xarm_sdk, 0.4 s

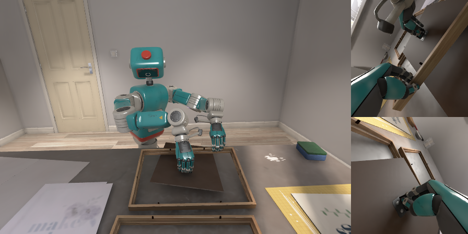R 520 -206 53, 0 0 -100, 85 -53 1, 0, tips 12 31 80, 13 31 82, 3 27 79, -7 27 78, -18 30 72. L 513 -60 66, 7 -7 -100, -66 74 -10, 4, tips 10 -25 82, 13 -38 82, 3 -39 82, -9 -37 81, -18 -37 72. Camera 827 -549 385, -68 66 -32, 70 71 -3
right.set_servo_cartesian([519.6, -206.0, 53.5, 179.7, 0.0, 57.7])
right.set_gripper_position(0)
right.move_thumb(12.1, 30.7, 79.6)
right.move_index(13.5, 31.3, 81.9)
right.move_middle(3.1, 27.1, 79.1)
right.move_ring(-7.3, 27.5, 78.5)
right.move_little(-17.5, 30.2, 72.5)
left.set_servo_cartesian([512.6, -59.9, 66.2, -174.4, 0.3, -138.2])
left.set_gripper_position(52)
left.move_thumb(10.0, -24.7, 82.3)
left.move_index(13.4, -38.1, 82.1)
left.move_middle(2.8, -38.8, 82.5)
left.move_ring(-8.9, -37.1, 80.5)
left.move_little(-18.1, -37.0, 71.5)

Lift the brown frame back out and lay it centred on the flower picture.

right.set_servo_cartesian([551.9, -233.0, 127.5, 174.8, 0.2, 60.0])
right.set_gripper_position(3)
right.move_thumb(9.2, 53.6, 63.6)
right.move_index(11.5, 13.3, 69.9)
right.move_middle(3.1, 25.0, 78.1)
right.move_ring(-5.2, 20.0, 72.8)
right.move_little(-17.4, 30.1, 72.5)
left.set_servo_cartesian([513.8, -59.9, 77.3, -174.0, 0.3, -138.4])
left.set_gripper_position(0)
left.move_thumb(9.4, -40.0, 76.3)
left.move_index(13.2, -32.4, 80.0)
left.move_middle(3.1, -34.3, 80.5)
left.move_ring(-7.9, -31.5, 77.8)
left.move_little(-17.4, -36.4, 72.3)
